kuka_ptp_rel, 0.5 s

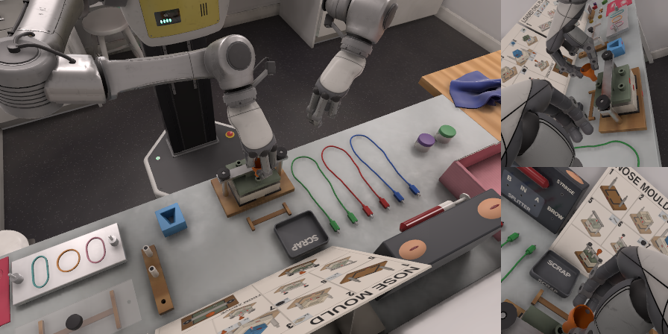R joints 85 39 -83 118 50 -84 100, 622 3 145, 0 0 -100, 100 1 0, 24, tips 15 30 134, 25 68 135, 7 71 135, -11 46 60. L joints 43 56 -24 126 80 -81 5, 568 193 174, 0 0 -100, -51 86 0, 39, tips 14 -23 134, 25 -79 135, 6 -78 135, -11 -44 71. Torso joints 678. Base. Camera 1002 -201 716, -53 26 -81, 42 91 1

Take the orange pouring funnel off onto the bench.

R: PTP_REL {A1 1.66, A2 7.08, A3 1.98, A4 -0.29, A5 4.25, A6 3.40, A7 -6.41}
R: GRIP(9.3)
R: SET_thumb({thumb_x -1.6, thumb_y -13.1, thumb_z 5.7})
R: SET_index({index_x 1.5, index_y 7.7, index_z 3.4})
R: SET_middle({middle_x 0.7, middle_y 6.3, middle_z 3.0})
L: PTP_REL {A1 0.08, A2 -0.05, A3 -0.07, A4 -0.02, A5 -0.04, A6 -0.04, A7 0.05}
L: GRIP(39.4)
